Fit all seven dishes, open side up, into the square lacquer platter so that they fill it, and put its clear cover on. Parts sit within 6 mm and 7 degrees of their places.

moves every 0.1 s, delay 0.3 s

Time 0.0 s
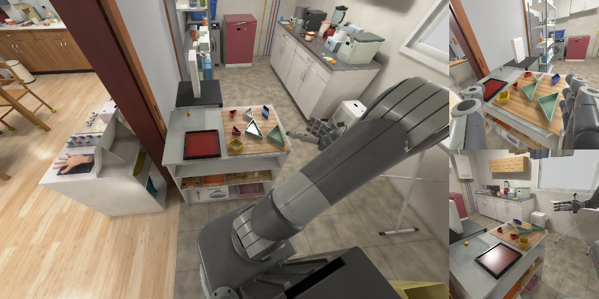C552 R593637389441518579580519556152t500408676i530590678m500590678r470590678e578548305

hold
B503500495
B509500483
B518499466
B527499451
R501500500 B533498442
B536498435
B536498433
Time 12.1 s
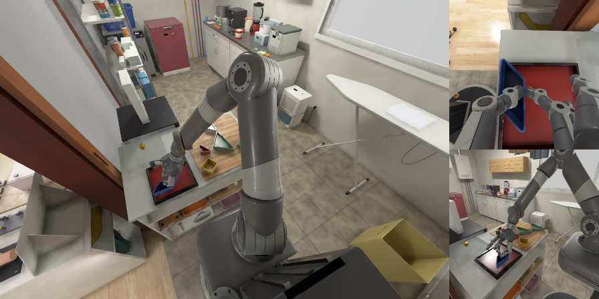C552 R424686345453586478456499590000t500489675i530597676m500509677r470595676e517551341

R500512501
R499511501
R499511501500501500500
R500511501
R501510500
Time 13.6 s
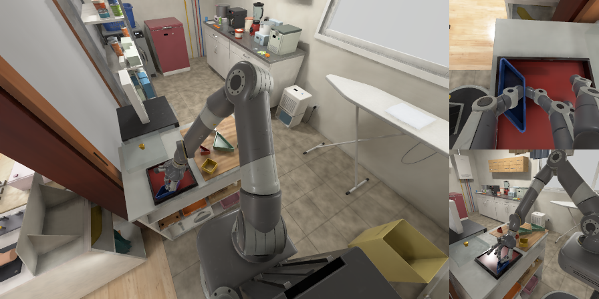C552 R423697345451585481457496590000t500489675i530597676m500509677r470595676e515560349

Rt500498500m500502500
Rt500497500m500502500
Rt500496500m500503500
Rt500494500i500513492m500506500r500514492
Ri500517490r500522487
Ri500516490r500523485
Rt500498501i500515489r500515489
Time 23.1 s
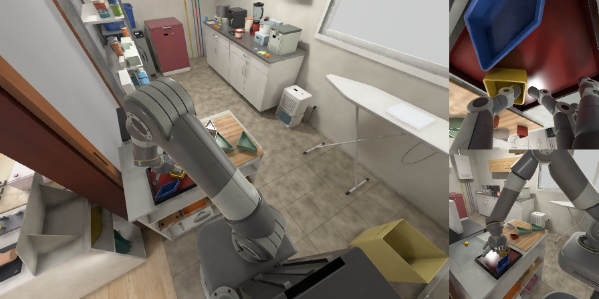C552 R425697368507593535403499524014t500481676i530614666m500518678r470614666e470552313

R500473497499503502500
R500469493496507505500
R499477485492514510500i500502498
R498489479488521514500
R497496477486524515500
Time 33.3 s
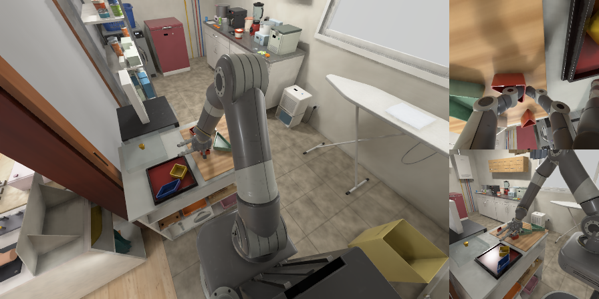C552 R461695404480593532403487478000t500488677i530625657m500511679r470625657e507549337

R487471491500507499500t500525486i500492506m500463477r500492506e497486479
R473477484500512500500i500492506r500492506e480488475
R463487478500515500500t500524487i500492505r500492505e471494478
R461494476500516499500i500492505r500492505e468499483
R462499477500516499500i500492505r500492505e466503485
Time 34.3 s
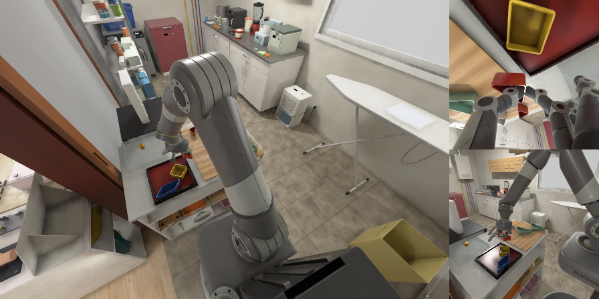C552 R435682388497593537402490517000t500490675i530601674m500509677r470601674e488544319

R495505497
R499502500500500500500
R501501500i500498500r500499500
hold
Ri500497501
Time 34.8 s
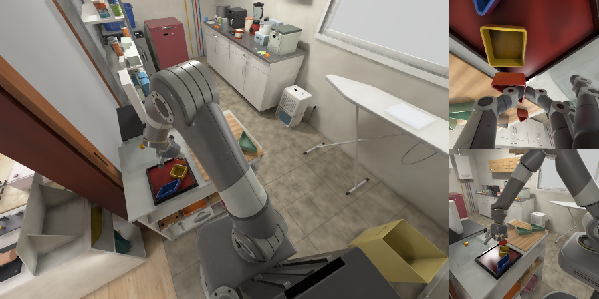C552 R430684384500593538404490524000t500490675i530598675m500509677r470595676e481547317

hold
R500500500
R500502500500500498500
R500504500501500496500
R500508500
R500511499
R499512499
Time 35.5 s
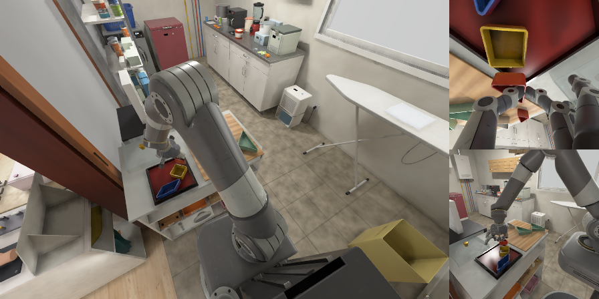C552 R430685384501593538403492524000t500490675i530594676m500509677r470594676e480548317

R497512499
R498511498
R500510498
R502508499500500501500
R502506499500500502500
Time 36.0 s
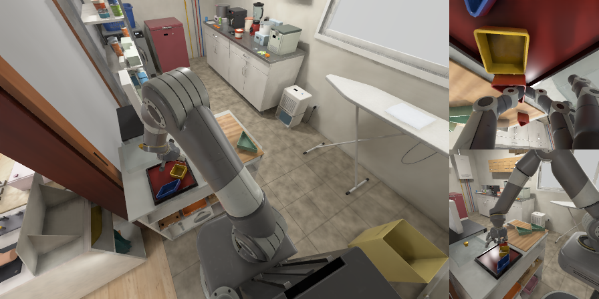C552 R429692384503592538403493524000t500490675i530594676m500509677r470594676e475551319

R502505499501500502500
R501503499501500502500
hold
hold
Rt500518491m500471484
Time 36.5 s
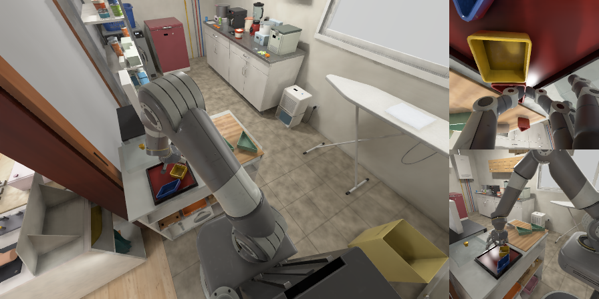C552 R430696383501592539403490524000t500490675i530594676m500509677r470594676e473552318

R500501500t500506497m500489495
Rt500499500m500501500
R501500500t500498500m500502500
Rt500497500m500503500
Rt500496500m500503500
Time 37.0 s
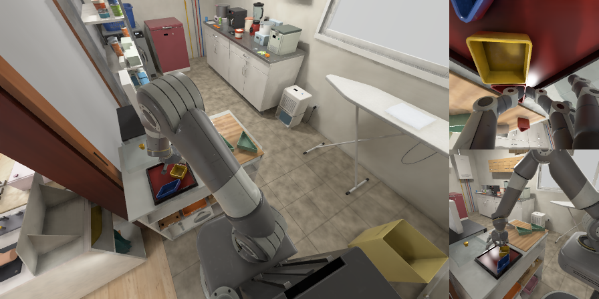C552 R429696383500592539404490524000t500489675i530594676m500510677r470594676e473552318

R500500500
Rt500497500i500504498r500504498
Rt500498500i500515492m500502500r500515492
Rt500498500i500517491r500517491
R500499500i500516490r500516490
R500492500t500498500i500514490r500514490
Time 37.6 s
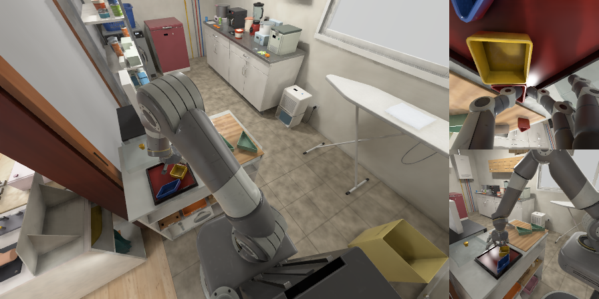C552 R430696383500592539404490524007t500484675i530596675m500515678r470596675e473552318

R501484501i500512491r500512491
R504476507m500501500
R507474515i500506496r500505496
R513480530500501499500
R520489544500502498500r500502498
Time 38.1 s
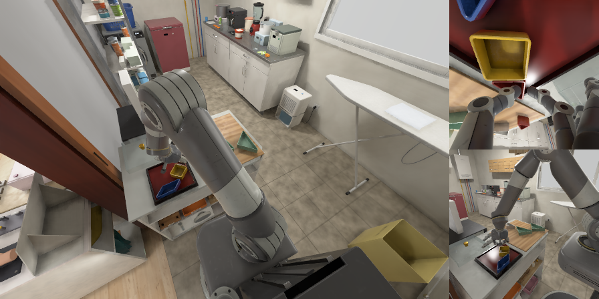C552 R430691384500592539404490524011t500481675i530620660m500516678r470621660e478549317

R523496550500502498500
R523498551501502498500
R523499550501502498500
R522500549501502498500
R523500550501502499500
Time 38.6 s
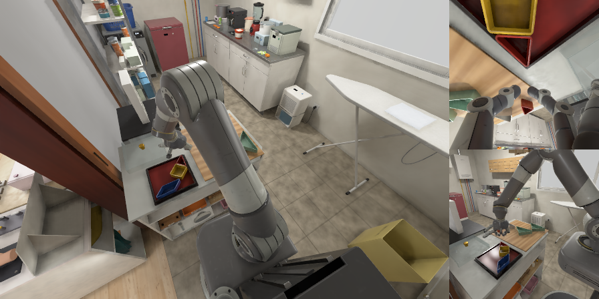C552 R439683404503592539404492526012t500481675i530624657m500517678r470624657e485551327

R523500550501502499500
R523500549502501498500
R523500549502501498500
R522501550501502499500
R522501549501502499500
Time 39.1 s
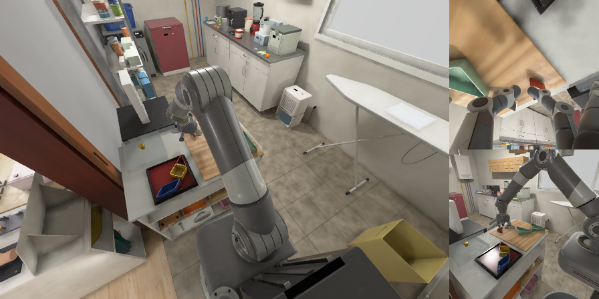C552 R451683432508591540405495530012t500481675i530624657m500517678r470625657e490560341

R520502542502501498500
R515502533502501499500
R510504523
R506505515501500499500
R503505507
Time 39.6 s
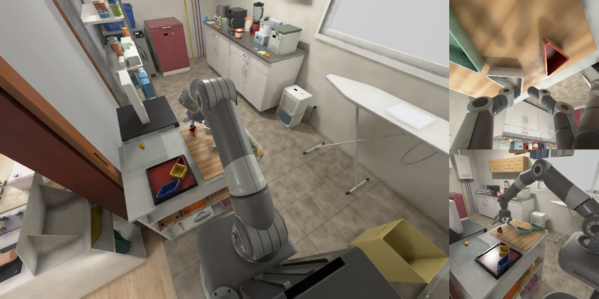C552 R463684457512590541406498533012t500481675i530624657m500517678r470625657e494573354

R500502501501500500500
hold
R500500500
hold
hold
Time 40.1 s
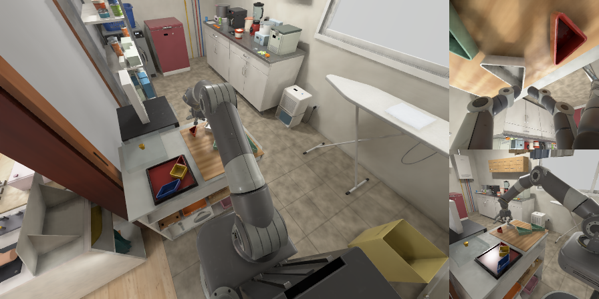C552 R465686463513590542406498533012t500481675i530624657m500517678r470625657e494576356

R501507500t500498500m500501500
R501515500
R500519500m500501500
R500516500
R500513499
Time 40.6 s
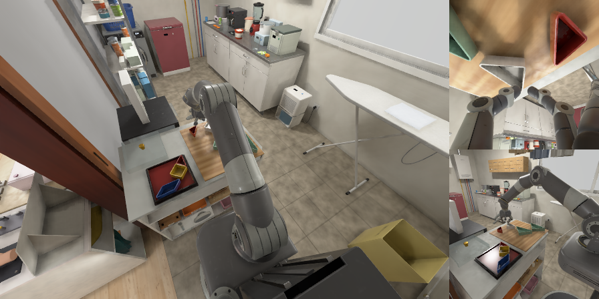C552 R465688463513590542406498533013t500480675i530624657m500517678r470625657e494578357

R500510500
R500505500
hold
hold
hold
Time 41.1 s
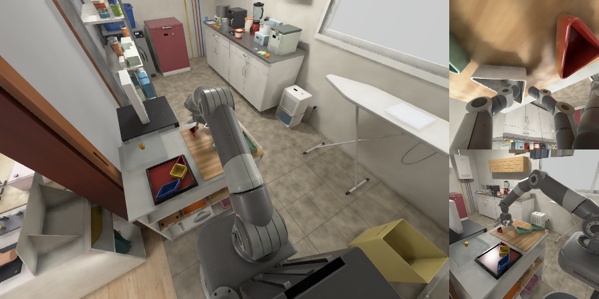C552 R466696463513590542406498533015t500479675i530624657m500518678r470625657e493581358

Rt500503500m500496500
Rt500504500
Rm500496500
Rt500504500m500495500
Rt500504500
Rm500495500
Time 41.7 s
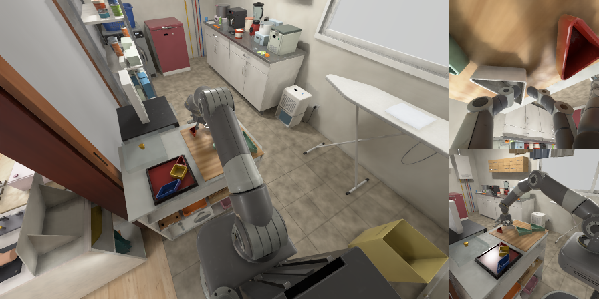C552 R465696463513590542406498533009t500482675i530624657m500514678r470625657e492581358

Rt500504500m500495500
Rt500504501m500500499
Rt500503499m500493497r500500501
Rt500512494i500495505m500478489r500495504
Rt500521488i500493506m500464479r500493506
Rt500524487i500493506m500462476r500492506
R500499500t500524487i500492506m500462476r500492506
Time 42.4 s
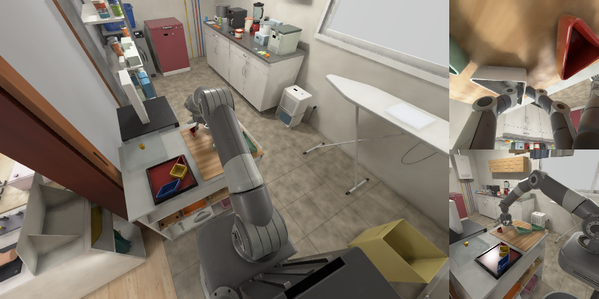C552 R465696463513590542406498533000t500487675i530624658m500509678r470624658e493581358

R500492500499500498500i500492506r500492506
R499484499499499497500i500492506r500492505
R498475492499495498500i500492505r500492505
R498471482499490499500i500493505r500492505
R498475468500482499500i500495503r500492505
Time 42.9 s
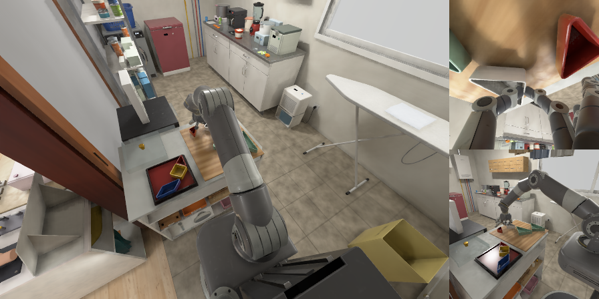C552 R465693462515590541405501533000t500488675i530612668m500508677r470611667e492580357

R496485456500474500500i500496502r500492504e527456476
R495492449500470500500i500499500r500491504e531461477
R495495449500469500500i500498501r500493503
R494497448499469500500i500496502
R494499449499469500500
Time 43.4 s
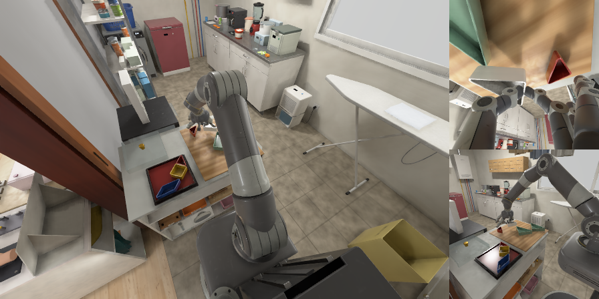C552 R463682444499590545400502495000t500488675i530603673m500508677r470599674e503559346

R495500449499469500500
R495500449499469500500i500497501m500463477
R494500450498469500500
R494500450498469501500i500497501
R494500451499469501500i500497501
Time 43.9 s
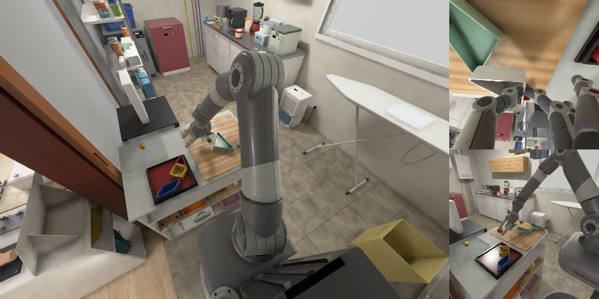C552 R460681415476590537420503440000t500488675i530599675m500508677r470595676e521548338

R494500451499469501500
R493500450499468501500
R493499451499468501500
R493499451499469501500
R492500451499469501500
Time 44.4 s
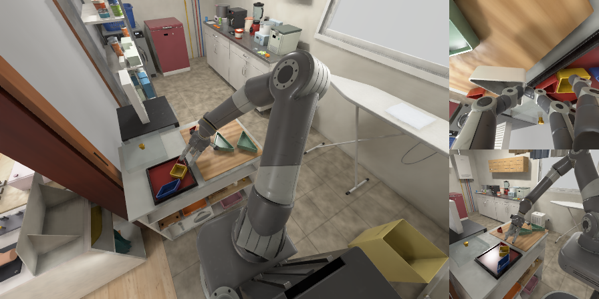C552 R456682387460590516468503405000t500488675i530595676m500508677r470595676e546552338

R492501451499469501500
R492501452499469501500
R493502457499473500500
R494502465499478500500
R495503475499484500500
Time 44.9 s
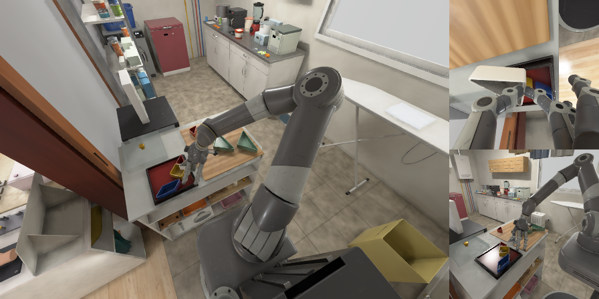C552 R453682359457590491526503403000t500488675i530595676m500508677r470595676e560563344

R497505484499489500500
R498505492
R499503497
hold
hold
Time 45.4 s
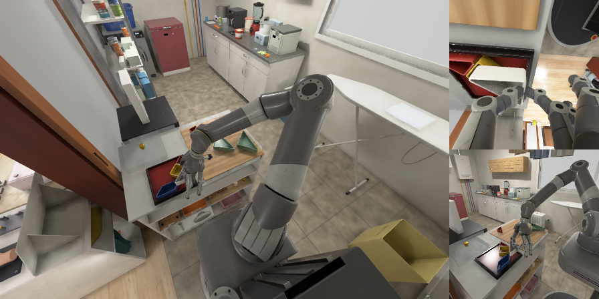C552 R451684346462590479551502414000t500488675i530595676m500508677r470595676e560569349

hold
R500503501498499499500
R501507501497498499500
R501510501497499499500
R500511500
R498512500
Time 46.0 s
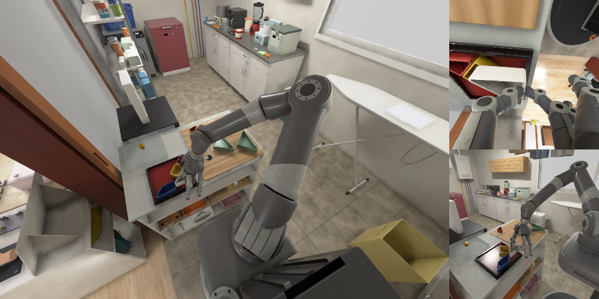C552 R451685347463590477552499414000t500488675i530595676m500508677r470595676e559571351

R497512501501500500500
R498511501
R499509500
R500508500
R500506500
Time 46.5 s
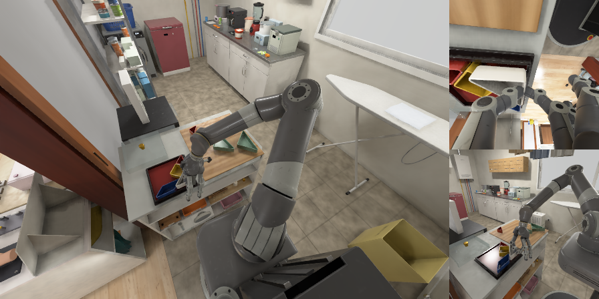C552 R450692347464590475552498415000t500488675i530595676m500508677r470595676e556575354

R500504500
R501503500
hold
hold
Rt500519490m500472484
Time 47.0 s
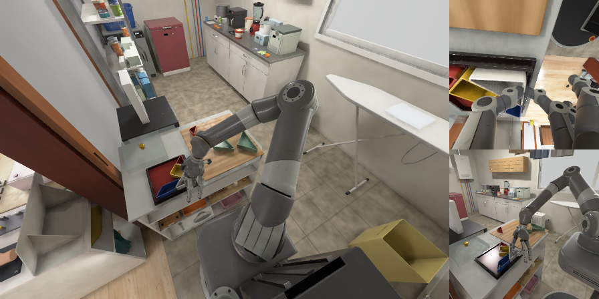C552 R450696347464590475552498415000t500488675i530595676m500508677r470595676e555576356

Rt500507497m500490496
Rt500499500m500501500
Rt500498500m500502500
Rt500497500m500503500
Rt500496500m500503500
Rt500493500i500514493m500508500r500514493
Rt500495500i500520489m500509500r500520489
Ri500522486m500509501
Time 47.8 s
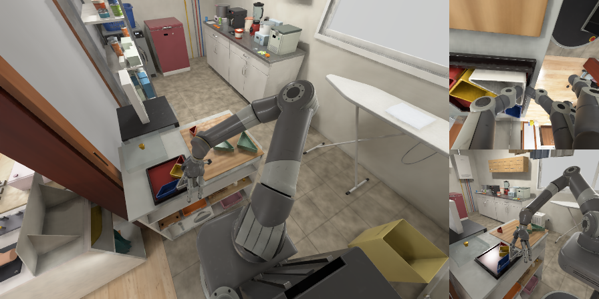C552 R450696347463590476552498415003t500484675i530595676m500511677r470595676e555576356

Ri500515489m500503501r500514490
R499499500i500511492m500499501r500511491
R499493500m500498500r500509493
R500485501i500504497
R500476505499502499500r500503498
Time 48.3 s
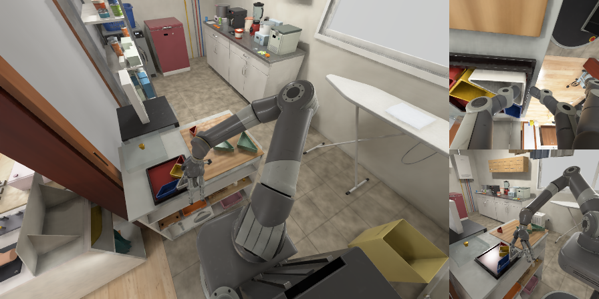C552 R450696347463590476552498415017t500480675i530620660m500520678r470618662e555576356

R499472513498505497500i500501499
R497479526498509495500
R495487539497513493500
R495494544496516492500t500500501i500503498
R495497544497517492500
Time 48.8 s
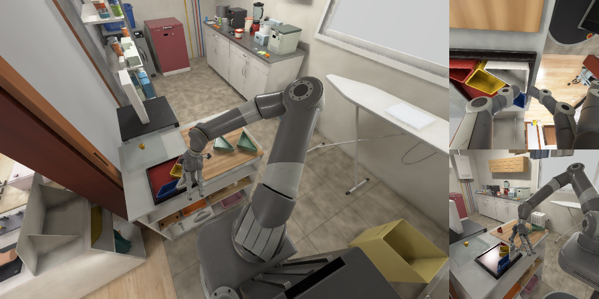C552 R449685353465591477545495411015t500480675i530623658m500518678r470625657e556571352

R495498543498517492500i500502498
R495499544498516492500
R495500545498516493500
R495500544499517493500
R495500543500517492500
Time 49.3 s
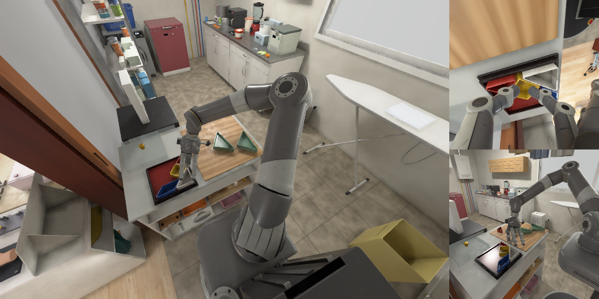C552 R447683377473594480514484402016t500479676i530625656m500518678r470625657e545570355

R494500544500517492500
R494500544500517493500
R495500544500517494500e476512509
R496500543500517494500e475514509
R496500544501517493500e472515509
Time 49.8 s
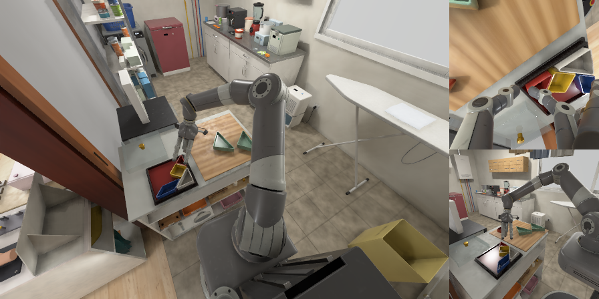C552 R444683402481597485479481404016t500479676i530625657m500518678r470625657e531574360

R494501544501517493500
R494501543501517494500
R495501544502517494500
R496501543503517494500
R496503537502515495500
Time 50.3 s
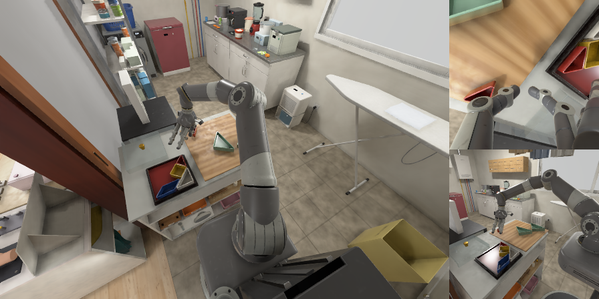C552 R441683426488599490447485416015t500479676i530625657m500518678r470625657e514584365

R496504531502512496500
R497505522502508497500
R499506514502505498500
R500505507
R500503502501501500500
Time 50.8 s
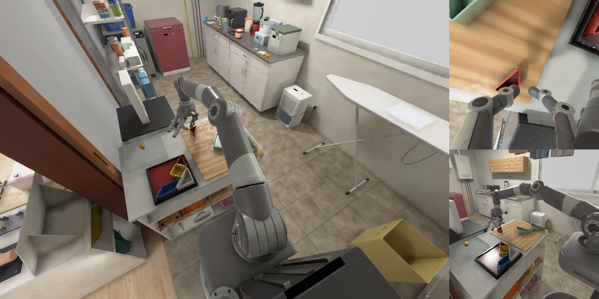C552 R439684444495600494427492432015t500479676i530625657m500518678r470625657e497600367

hold
hold
hold
hold
R500507500
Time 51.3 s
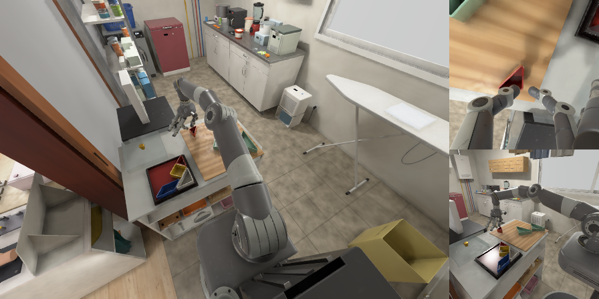C552 R439686446495600496425493434015t500479676i530625657m500518678r470625657e496602367

R500515500
R500519500
R500517501
R500513500
R500510500
R500505500
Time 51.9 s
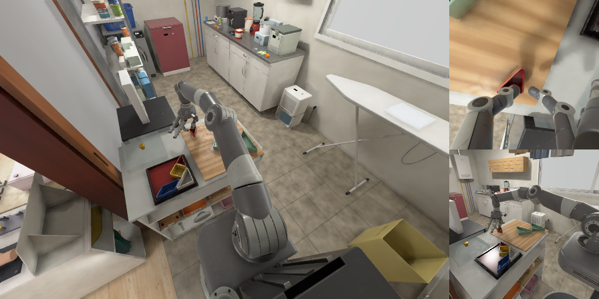C552 R439692446495600495425493434015t500479676i530625657m500518678r470625657e495606368

hold
hold
hold
hold
Rt500506500m500495500
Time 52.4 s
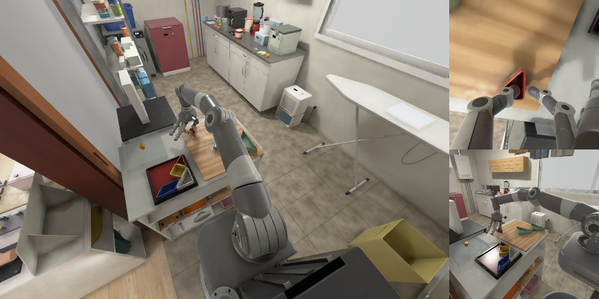C552 R439696446495600496425493434015t500479676i530625657m500518678r470625657e495607368

hold
Rt500506500m500495500
Rt500506500m500495500
Rt500506500m500495500
Rt500505500m500495500
R500496500t500505498i500499501m500493497
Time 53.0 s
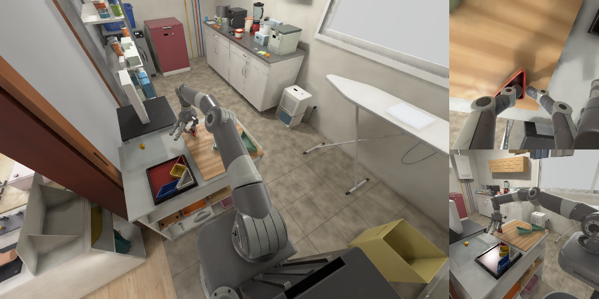C552 R439696446495600496425493434003t500486676i530625657m500513678r470625657e495607368

R500490500500499499500t500514493i500494505m500478489r500496503
R499482497501500499500t500523487i500493506m500465479r500493506
R498473492501503500500t500526484i500493506m500462475r500493506
R496472482500506500500t500526485i500492506m500461475r500492506e514468496
R494481470499510500500i500492506m500461476r500492506
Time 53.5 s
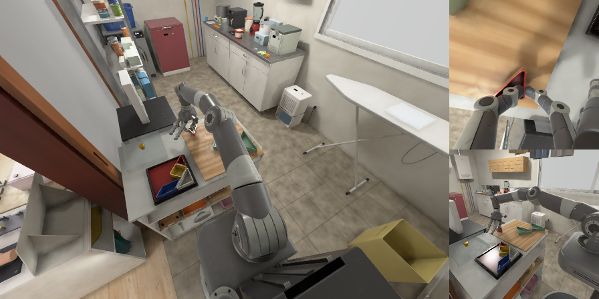C552 R439692446496600496425494434000t500489676i530620661m500510678r470621660e496604367

R492489461499512500500t500525486i500492506r500492506
R491492455500514500500i500492505r500492505
R489494451500515500500i500492505r500492505
R489497449499516500500
R489499449499517500500i500494503r500493504
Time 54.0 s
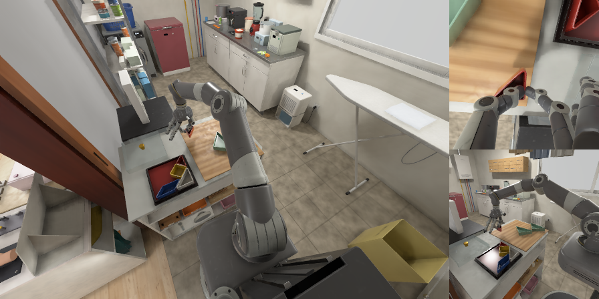C552 R435682429495600498414495449000t500490675i530609669m500510677r470609669e504583363

R489499449499517500500
R489499449499516500500i500496502
R489500450499516500500i500495502r500497501e498479483
R489500449499516500500
R489499449499516500500i500496502r500498501
